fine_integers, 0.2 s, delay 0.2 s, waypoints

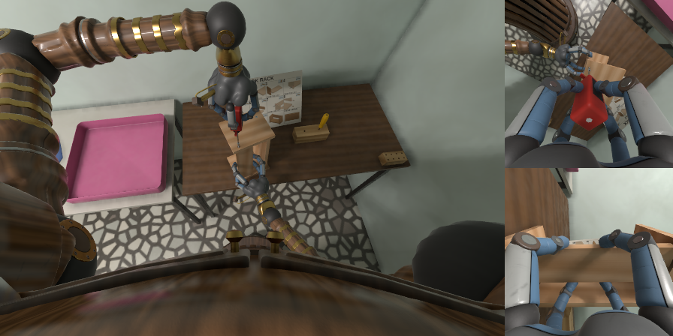R 542 47 168, 90 44 -1, 32 -64 70, 99, tips 0 -62 178, 51 -13 175, -10 56 177, -57 10 177. L 537 65 526, 0 0 -100, 6 100 0, 35, tips 0 27 178, 27 -1 177, -2 -27 178, -27 1 178. Base. Camera 96 2 1077, 42 1 -91, 2 -100 0
54212,4733,16761,17031,11994,20469,9879,0,-6194,17765,5076,-1296,17548,-1003,5645,17656,-5745,1044,17671,53735,6524,52611,-866,-31360,-23,3451,0,2745,17783,2661,-105,17720,-159,-2666,17801,-2747,115,17829,0,0,0

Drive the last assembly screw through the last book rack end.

54145,4733,16851,16793,12194,20455,8360,-200,-2893,16665,1559,2412,15831,2198,1146,15559,-1259,-2366,15576,53671,6582,51869,-990,-31336,-47,2024,-100,-455,15782,-1838,399,14320,58,1935,14504,2156,-89,13934,-53,51,6
